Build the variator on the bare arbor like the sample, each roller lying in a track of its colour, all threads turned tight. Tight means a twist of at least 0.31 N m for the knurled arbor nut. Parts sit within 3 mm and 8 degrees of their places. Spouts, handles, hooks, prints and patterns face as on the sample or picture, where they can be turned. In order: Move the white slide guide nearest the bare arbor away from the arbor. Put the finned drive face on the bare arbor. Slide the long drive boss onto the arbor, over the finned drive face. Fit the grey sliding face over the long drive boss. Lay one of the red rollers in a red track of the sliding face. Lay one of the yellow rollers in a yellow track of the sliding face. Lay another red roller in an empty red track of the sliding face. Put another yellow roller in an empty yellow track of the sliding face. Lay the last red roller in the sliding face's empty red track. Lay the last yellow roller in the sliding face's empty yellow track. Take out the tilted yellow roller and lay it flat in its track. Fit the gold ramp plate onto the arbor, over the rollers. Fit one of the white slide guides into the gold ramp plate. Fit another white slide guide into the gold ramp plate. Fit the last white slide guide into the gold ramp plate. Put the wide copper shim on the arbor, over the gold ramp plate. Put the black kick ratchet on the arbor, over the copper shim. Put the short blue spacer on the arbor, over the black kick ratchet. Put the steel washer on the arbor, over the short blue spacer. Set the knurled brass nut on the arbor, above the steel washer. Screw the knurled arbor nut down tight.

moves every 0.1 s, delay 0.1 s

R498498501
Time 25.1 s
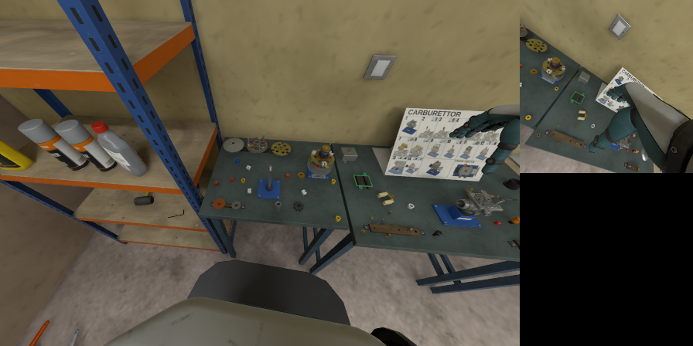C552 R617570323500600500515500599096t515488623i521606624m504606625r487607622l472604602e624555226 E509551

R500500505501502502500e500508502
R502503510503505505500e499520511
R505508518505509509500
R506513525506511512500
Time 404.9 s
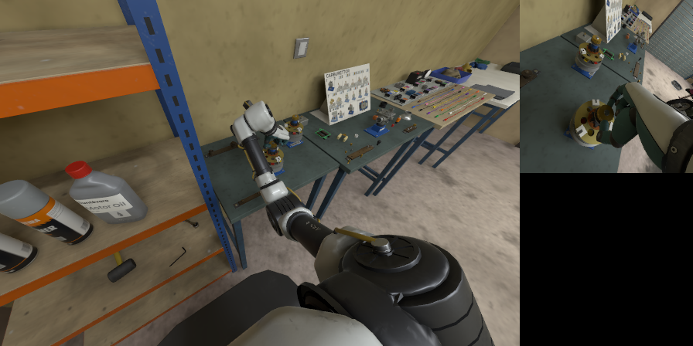C548 R513618398492599513584500554017t516525607i517568608m507545562r490543556l478542551e516613313 E469546

hold
R498500500501500501500t501505498i501494498
R498500500501499501500t500501500i500499500
R499500500499494500500t500498500i500502500
R499499499497486498500t500496500i500504500
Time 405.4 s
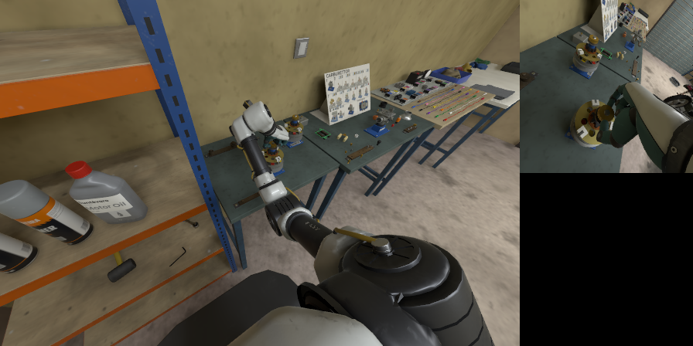C548 R512618398491599515585500553017t516525606i517568608m507545562r490543556l478542551e516613313 E469546

R500499499495472496500t500496500
R500498499494460494500
R501498499494450492500t500499500m500499505r500499502l500500502
R500497500495444491500t500501500i499500500m500499506r500498506l501498505
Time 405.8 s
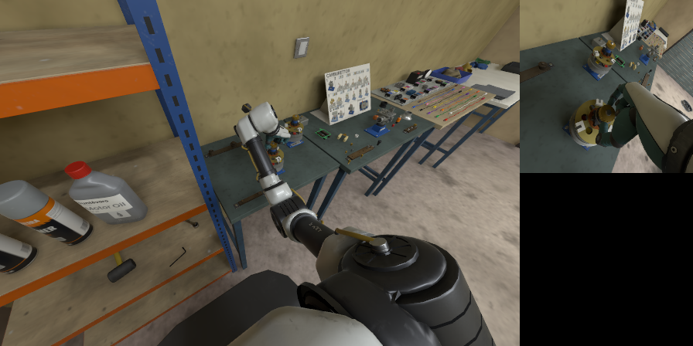C548 R513618398493600506564500576023t516521607i517572608m507545562r490543556l478542551e521614312 E469546

R499497500497441490500m500500506r500498504l500499503
R499497500499441490500m500500506r500498506l501498505
R498498499502440489500m500500505r500499505l501499504
R499498499504440489500m500499504
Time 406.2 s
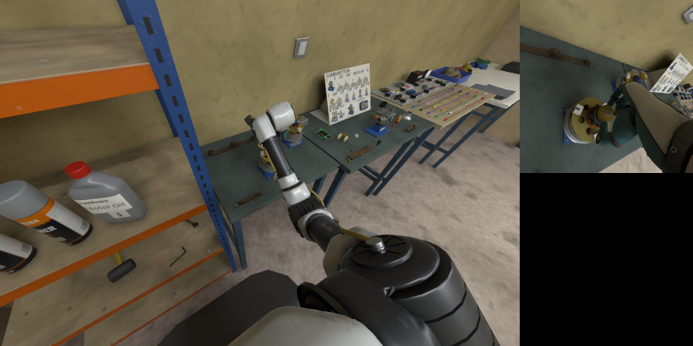C548 R513618398505600500496501600022t516521607i517572608m507544569r490541561l478540555e534615313 E469546

R498498499508440488500m500500503
R499497498512441487500r500500501l500500501
R498498498516441488500r500500501
R499498498518441491500
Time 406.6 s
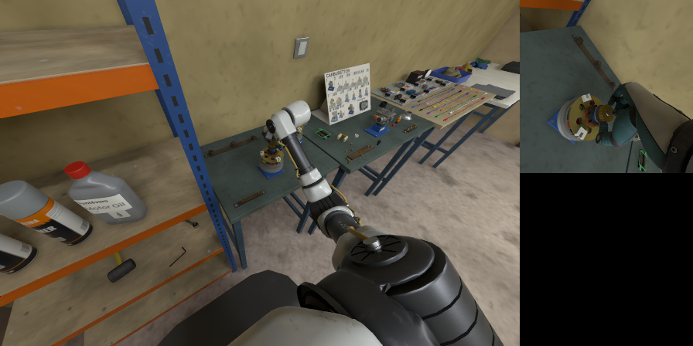C548 R513618399516597517427500568021t516522607i517572608m507544574r490540565l479539559e549612314 E469546

R499498498519444495500
R500498498519447498500
R501499498518449501500
R501498498517449504500
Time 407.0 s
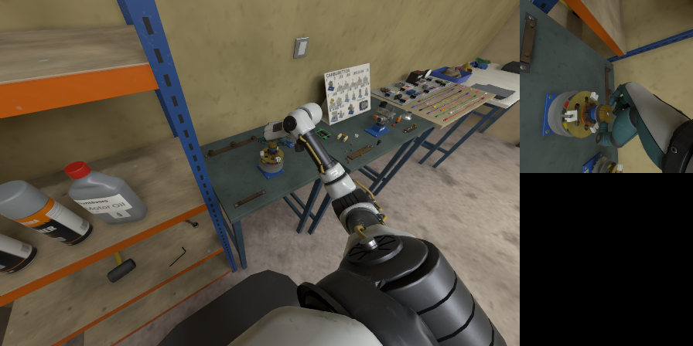C548 R511617400501588547400501502021t516522607i517572608m507544574r490540566l479539559e565605313 E469546

R501498499516450507500
R501498500514451510500
R500498500512455511500
R498497499509465509500
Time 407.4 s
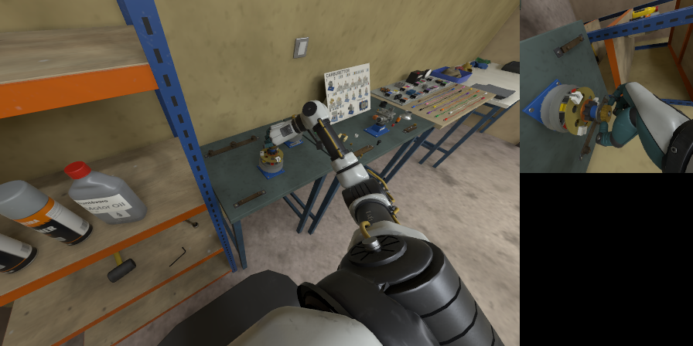C548 R510617400462576553420501441021t516522607i517572608m507544574r490540566l479539559e568598318 E469546

R498498498506478506500
R499498497
hold
hold
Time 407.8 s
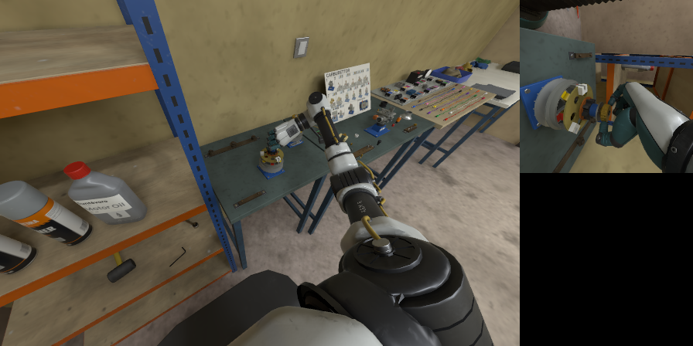C548 R509617399438567542444500417021t516522607i517572608m507544574r490540566l479539559e560594323 E469546

R500498498500500500500
hold
Rt501504500i500496500
R499498499500500499500t501505500i501495500
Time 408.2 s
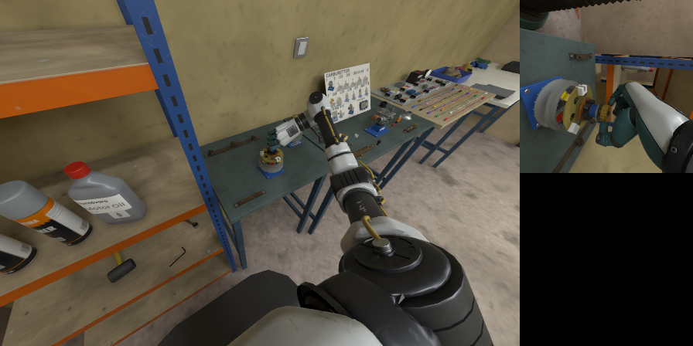C548 R509616399438567542444500417021t516522607i517572608m507544574r490540566l479539559e560594324 E469546

R499498499499500498500t501502500i501495500
Rt500500499i500499499
Rt500504498i500495498m500500498r500500499l500500499
Rt500509497i501492496m500500497r500500497l501500497
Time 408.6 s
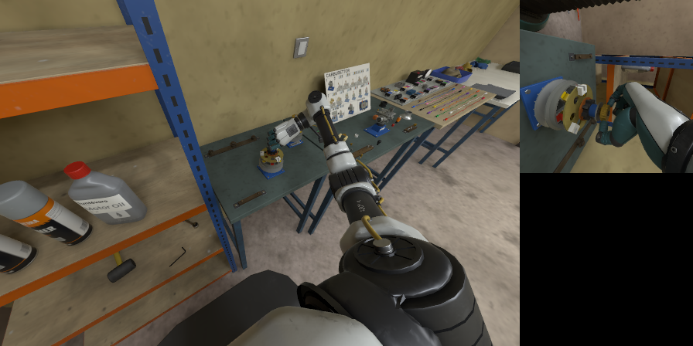C548 R509617399439568541445500417018t517523607i517569608m507544574r490540566l479539559e559594324 E469546

R500498498t501511497i502490496m500500497
R500498498500505499500m500500497r500500497
R500498498499511498500t502511497i502490497m500500497r500500497l501500498
R500498498496523495500m500500497l501500498
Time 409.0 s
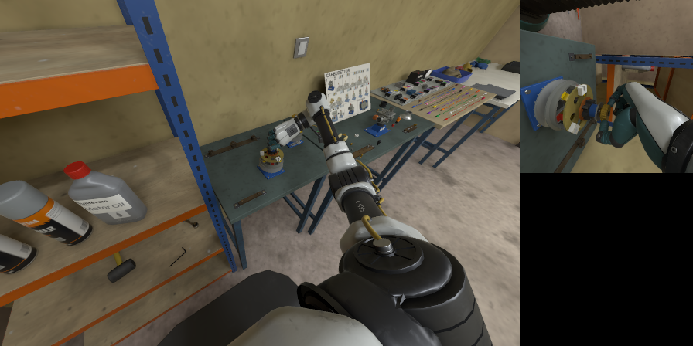C548 R509617399440568542443501418016t516524606i518568607m507544571r490540563l479539557e560594324 E469546

R500498498492534492500m500500497r500500497l500500498
R499499498488543491500i501489496m500500497r500500497l500500498
R499499498486547492500
R498499499484549494500m500500497r500501497l500501498
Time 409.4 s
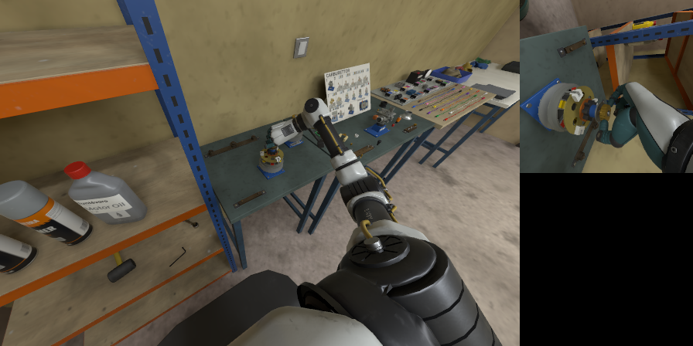C548 R510617400465577554416501445016t517525606i517568608m507544567r490540560l479539554e568598317 E469546

R498499499483550496500
R499499499482551499500
R499499499482553502500m500501498r499501499l500501499
R499499499482554505500
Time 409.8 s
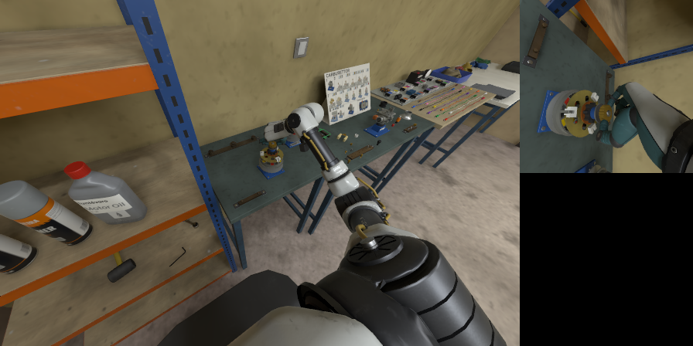C548 R511617400503589545400500506016t517525607i517568608m507544564r490541557l479540552e563606314 E469546

R500499499483555508500
R500499499486554510500r500502499l500501499
R500499498488554512500
R500499498491555512500
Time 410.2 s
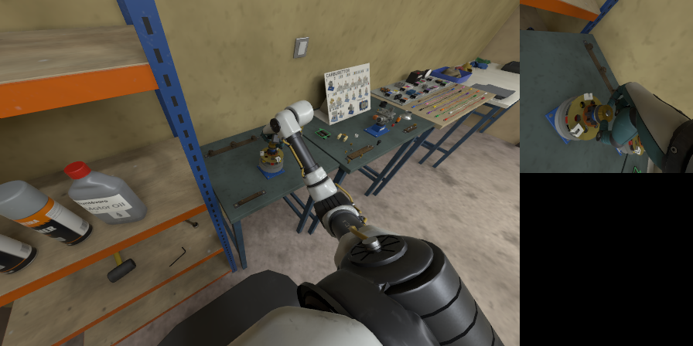C548 R512618399515597517427500568017t517525607i517568608m507545563r490542556l478541551e550612314 E469546

R500499498494554511500
R499499498497555510500
R499499497499554509500
R499499497501554509500
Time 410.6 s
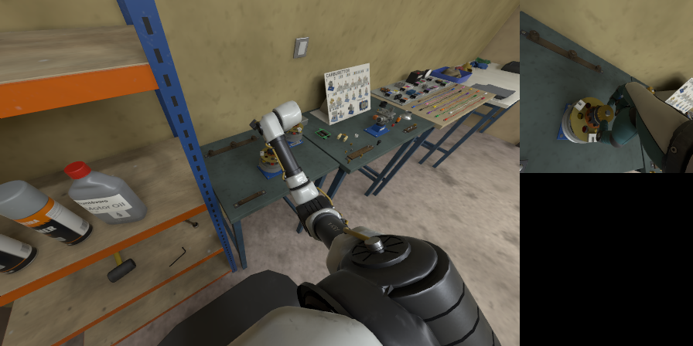C548 R513618399505600501489500599017t517525607i517568608m507545563r490543556l478542551e536615313 E469546

R498499497502554509500
R498499497504553508500
R498499498505550507500
R498499498505541505500
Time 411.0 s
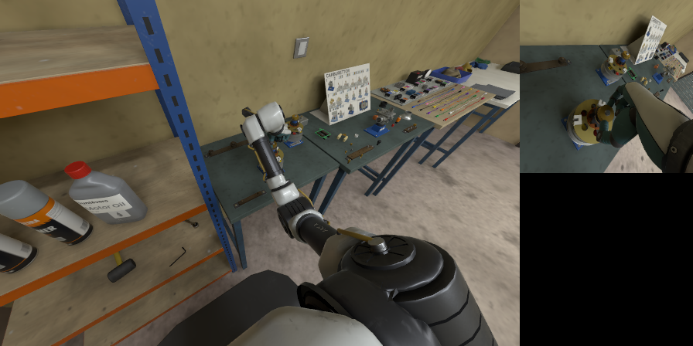C548 R512618398493600504555500584017t516525607i517568608m507545563r490543556l478542551e523615312 E469546

R498499498504528503500
R498499499502517502500
hold
hold
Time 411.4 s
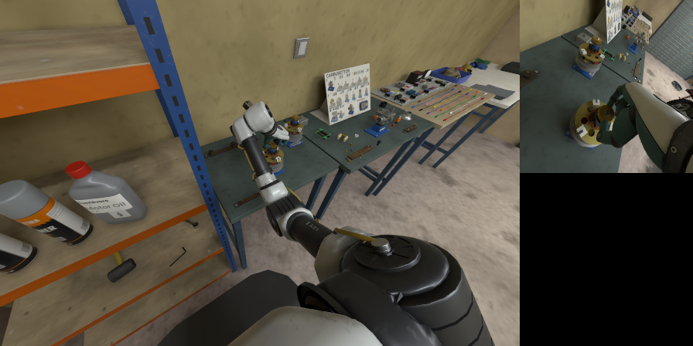C548 R512618398491599513584500554017t516525607i517568608m507545563r490543556l478542551e516613313 E469546

hold
R498499499500500500500t502508497i502492497
R498499499501499501500t500503499i500497499
R498499500499494500500t500499500i500501500
R499499500497486498500t499496500i499503500
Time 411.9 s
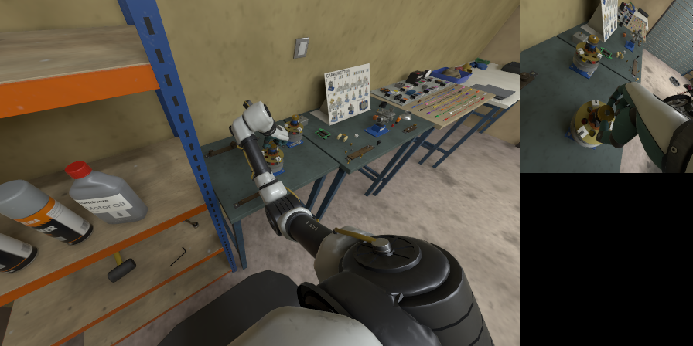C548 R512618398491599515585500552017t516525607i517568608m507545563r490543556l478542551e516613313 E469546

R500499500495472495500t500496501i500503500
R500498499494460494500t500497500
R501498499494449492500i500502500m500499504r500499502l500499501
R500497499495444491500t501500499m500498507r500498506l501498505
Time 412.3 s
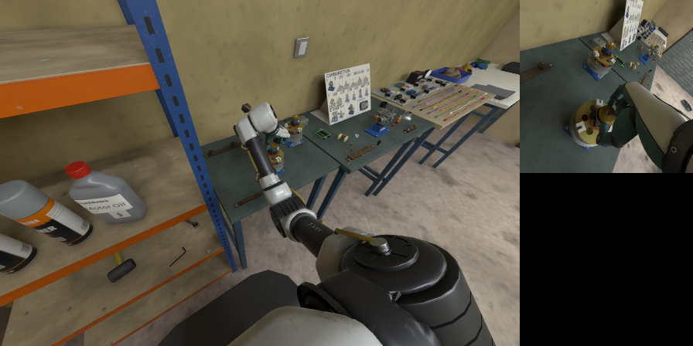C548 R512618398493600506565500576023t516521607i517572608m507545563r490543556l478542551e521614312 E469546

R500498500497441490500m500498507r500499504l500498504
R499497500499440489500m500500506r500497504l501498504
R498498499502441489500t500501500m500500505r500498504l501499504
R498498499504441489500
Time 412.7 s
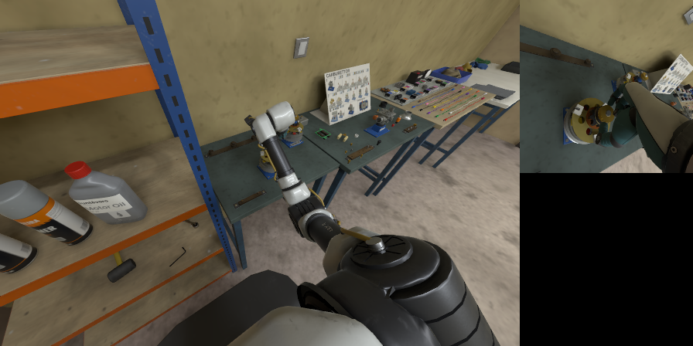C548 R513618399505600500495501600022t516521606i517573608m507543571r490541561l478540555e535615313 E469546

R498498499508441488500l500501503
R499498499512441487500r500500502l500500502
R499498498515441489500
R499498497517442491500r500501501
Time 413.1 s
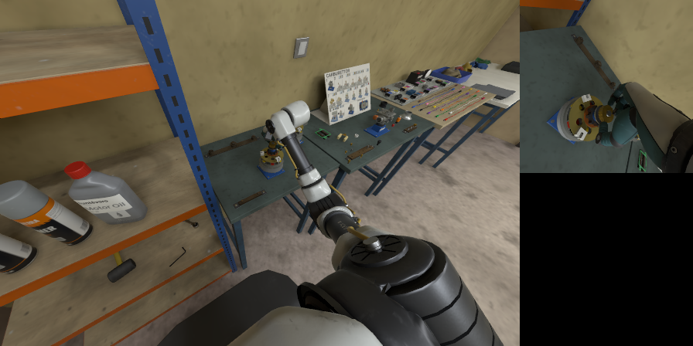C548 R512618399516597517427500568022t516521607i517573608m507543574r490539564l479539559e549612314 E469546

R500498498519444495500r500501501
R500499498519446498500
R501498498518449502500
R500498498517450505500
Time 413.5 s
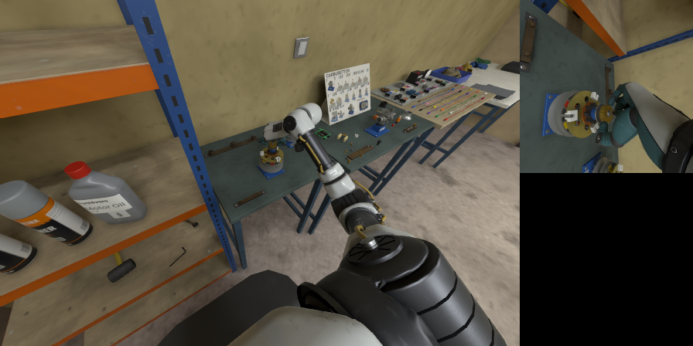C548 R511618400501588547400501501021t516522607i517573608m507543574r490540566l479539560e564605314 E469546

R501498499516451507500
R501498500515450509500
R500498499513455510500
R498498499509465509500
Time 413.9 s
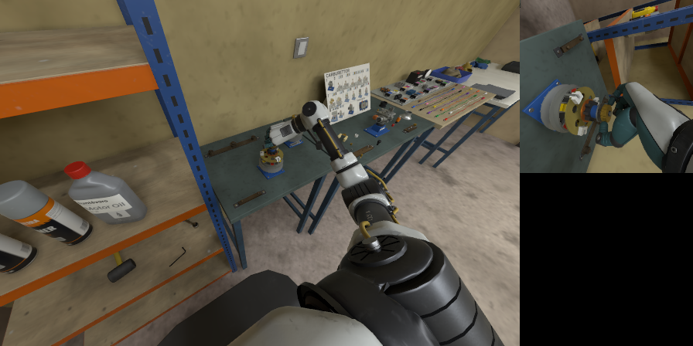C548 R510617400462576553419501441021t516522607i517573608m507543574r490540566l479539560e567598318 E469546

R498498498505478506500
R499498498502490503500
hold
hold
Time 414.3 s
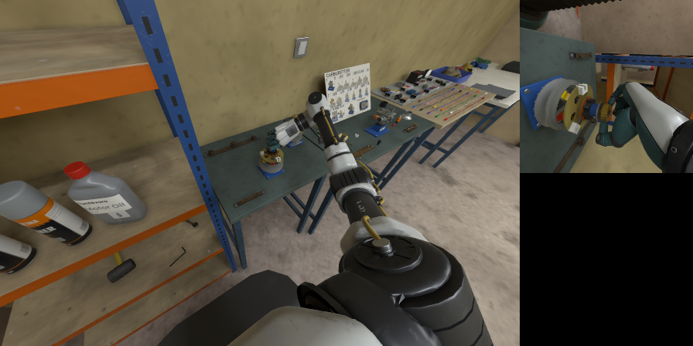C548 R509617399438567542444500417021t516522607i517573608m507543574r490540566l479539560e560594324 E469546

R500498498
Rt501503500i500496500
R499498499500500499500t501505500i500495500
Ri501495500
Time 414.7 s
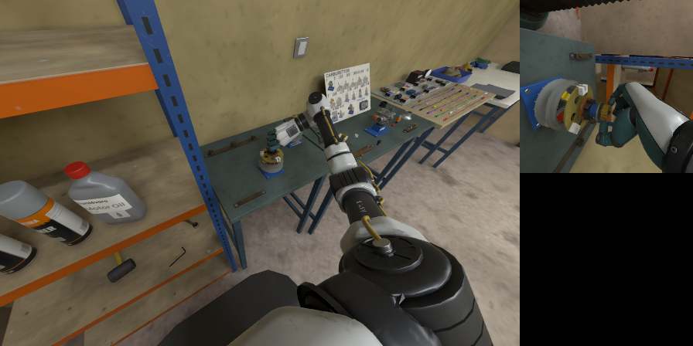C548 R509617400438567542444500417021t516522607i517572608m507543574r490540566l479539560e559594324 E469546

R499498498499500499500t500499500i500499500
Rt500502499i501496498m500500499r500500499l500500499
R500498498500500499500t500507497i501492496m500500497r500500497l501500497
Rt501511496i502489495
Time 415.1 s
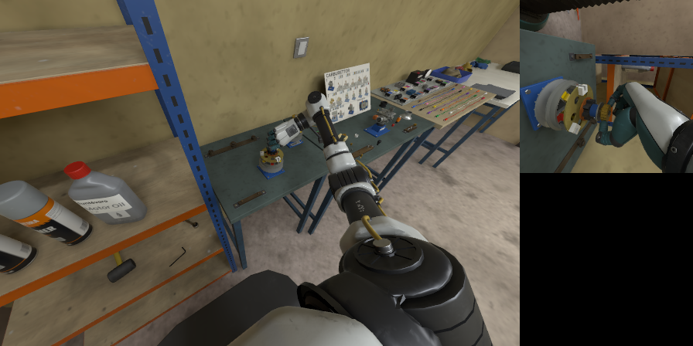C548 R509617399439568541444500417018t517523607i517569608m507543574r490540566l479539560e559594324 E469546

R500498498500504499500i502490496m500500497r500500497
R500498498499510498500t501511497i502489496m500500497r500500497l501500497
R501498498496523495500m500500497
R500498498492534492500m500500497r500500497
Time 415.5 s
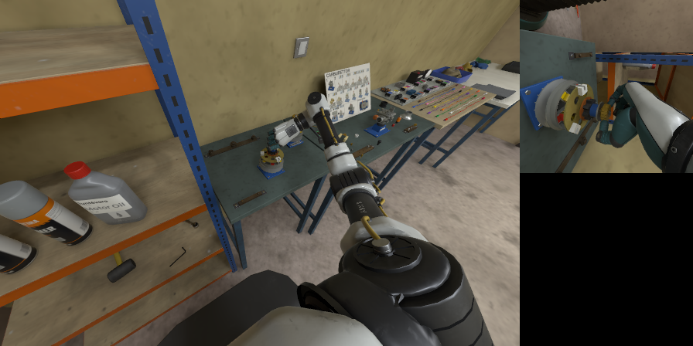C548 R509617400442569544440501420016t517525606i518568607m507543570r490540562l479539556e561595323 E469546

R500498498488543491500m500500497r500500497l500500498
R499498499486547492500
R499498499484549494500m500500497r500501497l500501498
R499499499483551497500
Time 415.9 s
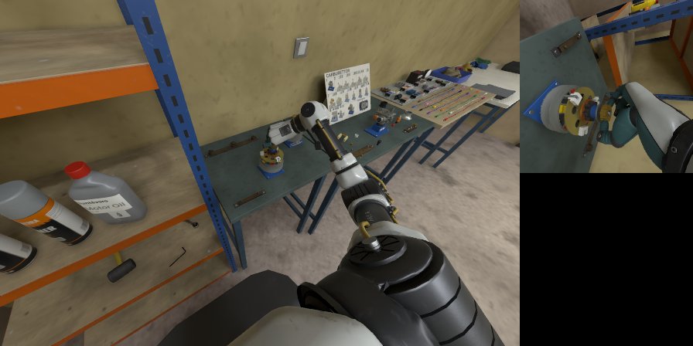C548 R511617400476580554409501458015t516525607i517568607m507543566r490540559l479539553e569600316 E469546

R500499499482552499500
R500499499482553502500t503511496m500501498r499501499l500501499
R500499499482554505500
R501499499483555508500
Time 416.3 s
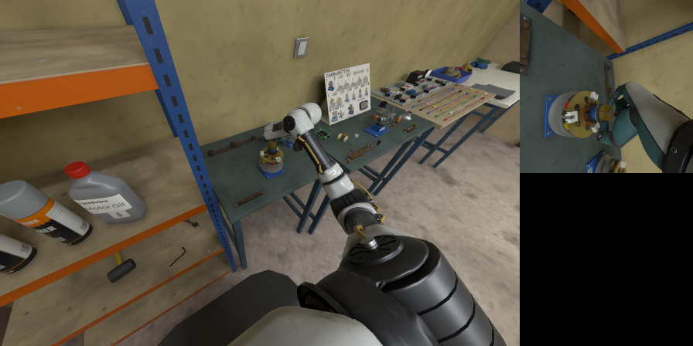C548 R512618400509592539403500522016t516525607i517568607m507544564r490541557l479540552e560608314 E469546

R501499499485555510500m500501500r500502499l500501499
R501499498488554511500
R500499498492554512500
R500499497495554511500
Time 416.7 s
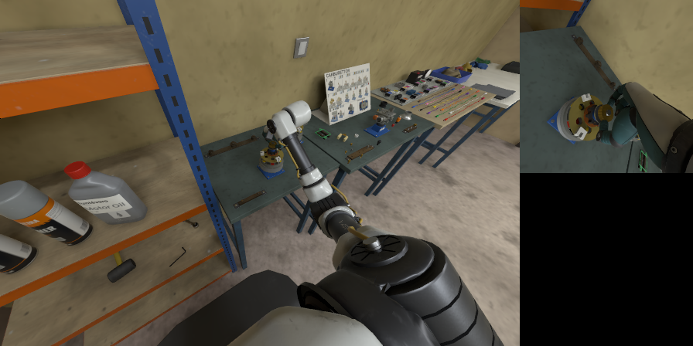C548 R513618399514598510440500580016t517525607i517568607m507545563r490543556l478541551e547613314 E469546

R500499497497554510500
R499499497499554510500
R499499497501554510500
R498499497502554509500
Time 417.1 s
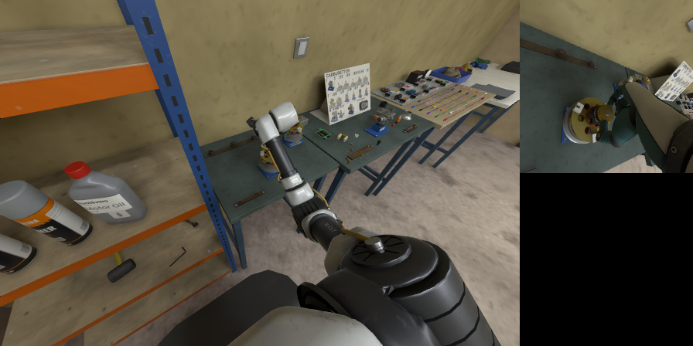C548 R513618398502600500506500600017t517525607i517568607m507545563r490543556l478542551e533615312 E469546

R498499498503552508500
R498499498505550507500
R498499498505541505500
R498499499504530503500
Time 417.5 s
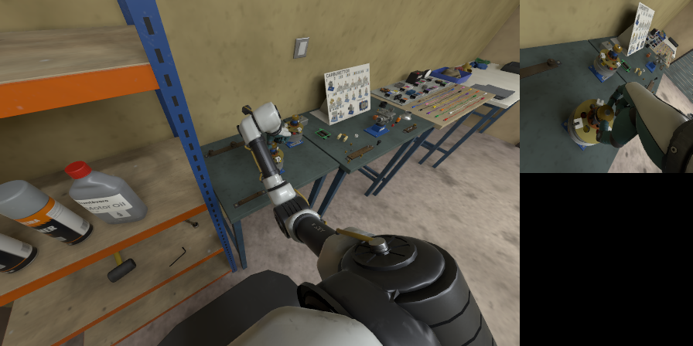C548 R512618398492599507567500574017t516525607i517568607m507545563r490543556l478542551e521614313 E469546

R498499499502517502500
R499499499501508501500
hold
hold
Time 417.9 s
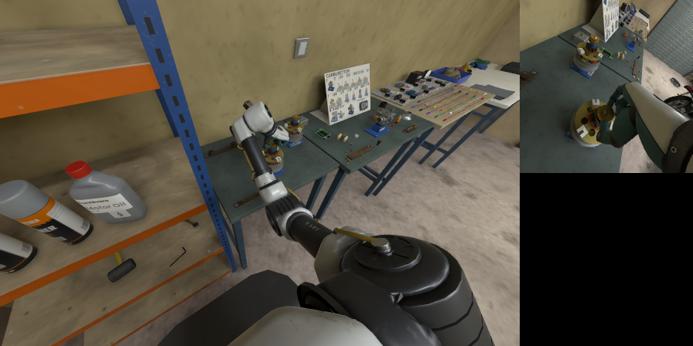C548 R512618398491599514585500553017t516525607i517568607m507545563r490543556l478542551e516613313 E469546

R499499500500500500500t502509497i501492498
R499499500501499501500t500503499i500497499
R499499500499494500500t500499500i500501500
R499499500497486498500t500496500i500503500
R499499500495472495500i500503500
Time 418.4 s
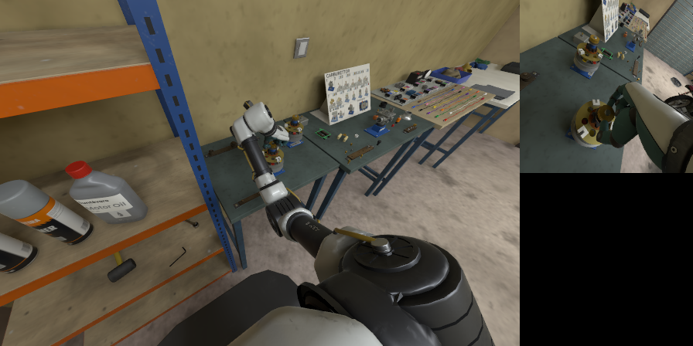C548 R512618398491599514584500554017t516524607i517568608m507545563r490543556l478542551e517613313 E469546

R500499499494459494500
R501498499494449492500i500502500m500500501
R500497499495444491500m500499505r500499502l500499501
R499497500497441490500m500498507r500498506l500498505
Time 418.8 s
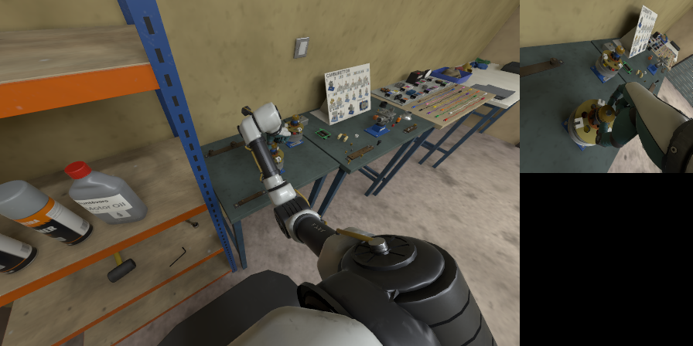C548 R513619398494600503551500586023t516521607i517572608m507545563r490543556l478542551e524615312 E469546

R499498500499440489500m500498508r500498504l500499504
R499498500502440489500m500500506r500497504l501499506
R498498499504441489500r500499505
R498497498508441488500t500501500m500501502l501499504
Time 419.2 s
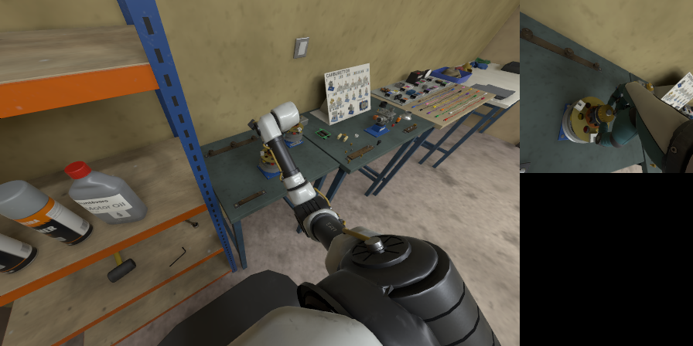C548 R513619399509600501476501597022t516521607i517572608m507543572r490540561l478540555e539615313 E469546

R498497498511441487500l500500502
R499498498516441488500r500500502
R499498498518442491500r500500501
R500498498519444495500
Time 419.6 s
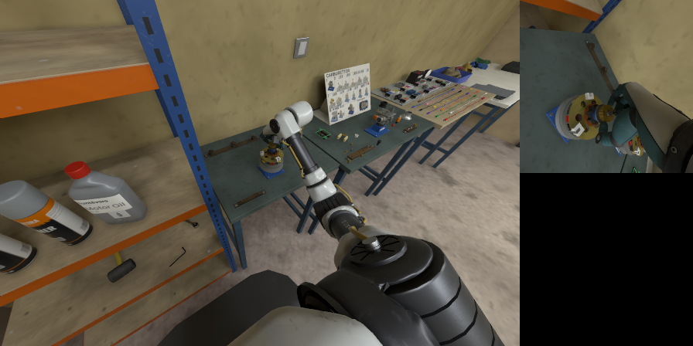C548 R512618399516595525415501553022t516521607i517573608m507544574r490540565l479539559e553611314 E469546

R500498498518446498500
R501499498518449502500
R500498499517450505500
R501498499516451507500
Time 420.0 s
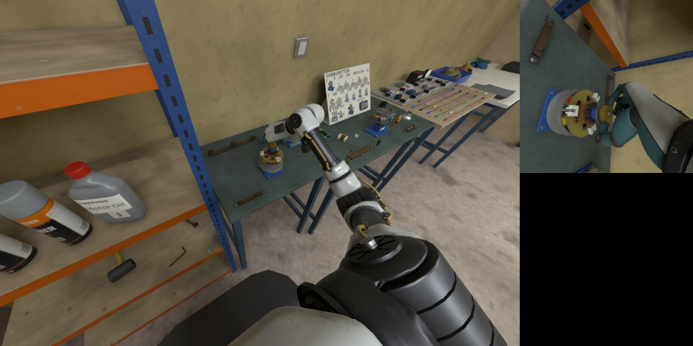C548 R511618400492585552401501484022t516522607i517573608m507544574r490540566l478539559e567603314 E469546

R501498499515450509500
R500498499513455510500
R498497499509465509500
R498497498505478506500
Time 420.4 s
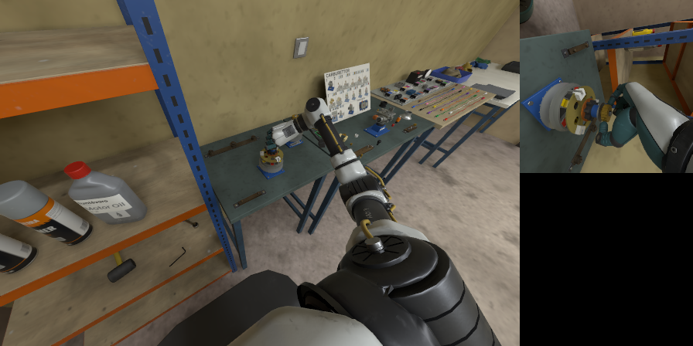C548 R510617400451572549429501429022t516522607i517573608m507544574r490540566l478539559e565597320 E469546

R499498498502490503500
R500498498501497501500
hold
hold
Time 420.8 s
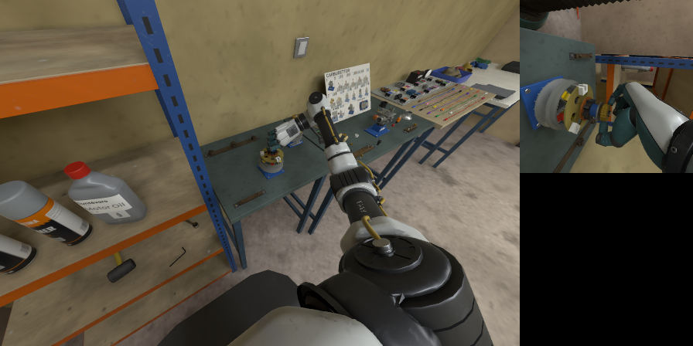C548 R510617399438567542444500417022t516522607i517573608m507544574r490540566l478539559e560594324 E469546

R499499498500500499500t501503500i500496500
R499499498499500498500t501505500i500495500
Ri500495500
Rt500499500i501495500
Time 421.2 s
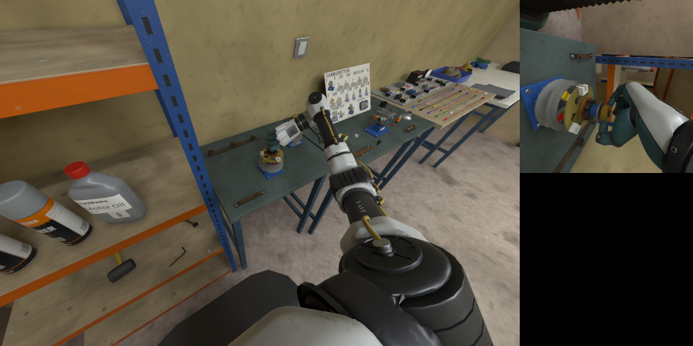C548 R509617399439567541444501417018t517523607i517570608m507544574r490540566l478539559e559594324 E469546

R500498498t500502498i501496498r500500499
R500498498500501500500t500507497i501493496m500500497r500500497l501500498
R500498499500506499500t501512496i502491495
R500498499498512498500t501510497m500500497r500500497l501500497
R501498498495525494500t501511496i502489496m500500497r500500497
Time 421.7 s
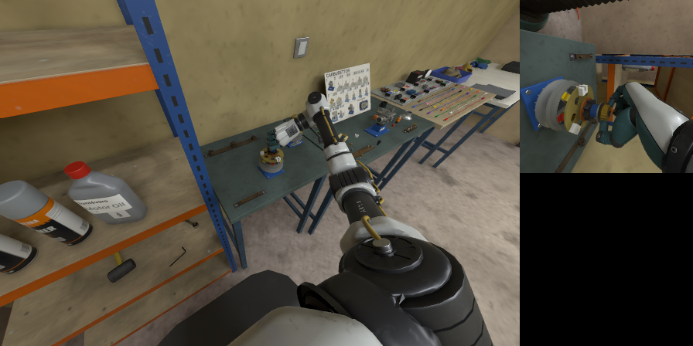C548 R509617399440568542442500418016t517524606i517567607m507544572r490540564l479539558e560595323 E469546

R500498498491536491500m500500497r500500497l500500498
R500498498488544491500m500500497r500500497l500500498
R499498498486547492500m500500497r500500497l500500498
R499499498484549495500
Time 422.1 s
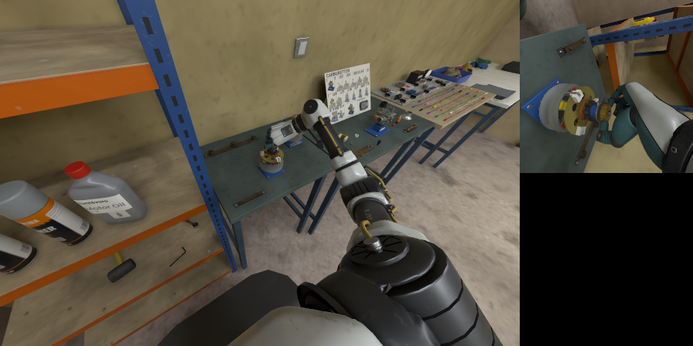C548 R510617400467578554415501448016t516525606i517568608m507544568r490540560l479540555e568599317 E469546

R499499499483551497500m500500497r500501498l500501498
R500499499482553500500
R500499499482553502500
R500499499482554505500t502510496m500501498r499501499l500501498
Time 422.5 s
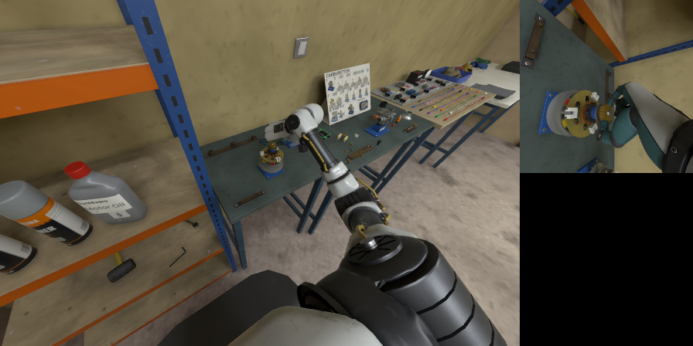C548 R512618400504590544400500509016t516525606i517568608m507544565r491540558l479540553e563606313 E469546

R500499498483554508500
R500499498485555511500
R500499498488555512500r500501499
R500499497492554512500
